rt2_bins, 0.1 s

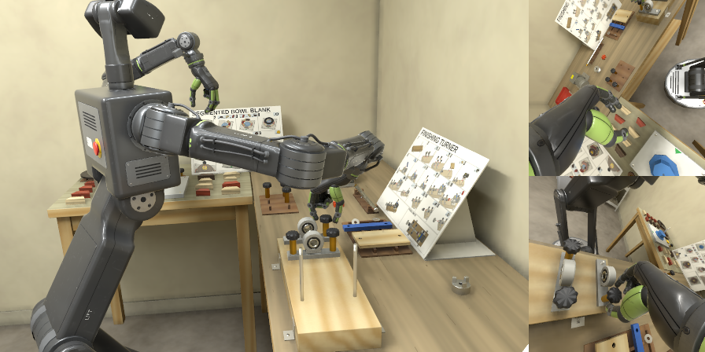R 422 -313 933, 0 0 -100, -50 87 0, 23, tips 15 20 124, 15 73 125, 6 43 74, -10 41 65, -21 39 59. L 380 298 1173, -21 28 -94, -58 74 34, 40, tips 15 -19 124, 23 -75 126, 6 -74 125, -10 -41 66, -21 -39 60. Base. Camera -331 -1181 1407, 52 80 -29, 83 -56 -5

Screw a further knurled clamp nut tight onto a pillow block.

0 128 128 128 128 128 127 199 128 130 128 128 126 128 128 128 128 128 128 128 128 128 128 128 128 128 128 128 128 148 128 128 128 128 128 128 128 128 128 128 128 128 128 128 128 128 128 128
